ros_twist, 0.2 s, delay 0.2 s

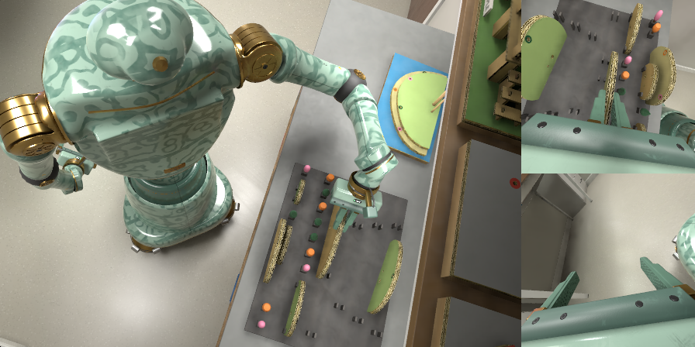R -215 -259 490, -81 25 -53, 53 71 -47, 110. L 478 318 965, 38 -35 -86, -68 -74 0, 11. Base. Camera 558 -64 1945, -27 24 -93, 42 90 11

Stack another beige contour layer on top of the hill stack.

right_twist: {linear: {x: 0.000, y: 0.000, z: 0.000}, angular: {x: 0.00, y: 0.00, z: 0.00}}
right_gripper: {position: 0.110}
left_twist: {linear: {x: -0.028, y: 0.049, z: 0.097}, angular: {x: 0.09, y: -0.23, z: -0.07}}
left_gripper: {position: 0.009}
cmd_vel: {linear: {x: 0.000, y: 0.000}, angular: {z: 0.00}}
